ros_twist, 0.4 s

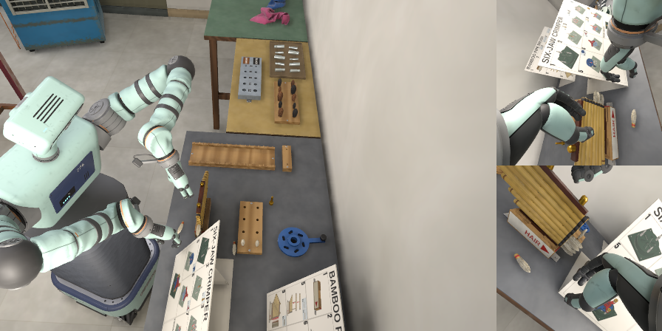R 474 -27 89, -1 1 -100, 96 28 0, 24, tips 12 21 104, 17 58 105, 4 58 105. L 469 102 197, -1 15 -99, -89 44 8, 22, tips 13 -22 105, 17 -56 105, 4 -57 105. Base. Camera 837 -374 1063, -20 59 -78, 93 37 5

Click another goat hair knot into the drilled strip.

right_twist: {linear: {x: -0.036, y: 0.185, z: -0.052}, angular: {x: 0.01, y: 0.00, z: -0.38}}
right_gripper: {position: 0.024}
right_thumb: {thumb_x: 0.000, thumb_y: 0.000, thumb_z: 0.000}
right_index: {index_x: 0.000, index_y: 0.000, index_z: 0.000}
right_middle: {middle_x: 0.000, middle_y: 0.000, middle_z: 0.000}
left_twist: {linear: {x: 0.068, y: 0.053, z: 0.014}, angular: {x: -0.19, y: 0.12, z: -0.63}}
left_gripper: {position: 0.022}
left_thumb: {thumb_x: 0.000, thumb_y: 0.000, thumb_z: 0.000}
left_index: {index_x: 0.000, index_y: 0.000, index_z: 0.000}
left_middle: {middle_x: 0.000, middle_y: 0.000, middle_z: 0.000}
cmd_vel: {linear: {x: 0.000, y: 0.000}, angular: {z: 0.000}}
